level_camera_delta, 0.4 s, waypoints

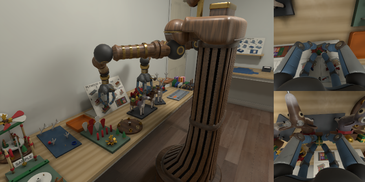R 59 529 1361, -1 100 0, -100 -1 -7, 29, tips 0 -24 179, 24 0 179, 0 25 179, -25 0 179. L -267 598 1296, 1 100 0, 4 0 -100, 34, tips 0 27 178, 27 0 179, 0 -26 178, -26 0 179. Base. Camera 711, -1 35 93, 100 2 0

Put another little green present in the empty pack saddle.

R501506500500500500485t500505497i493500497m500492496r508499496 L500501500500500500501t500500500i500500500m500500500r500500500 B500500500
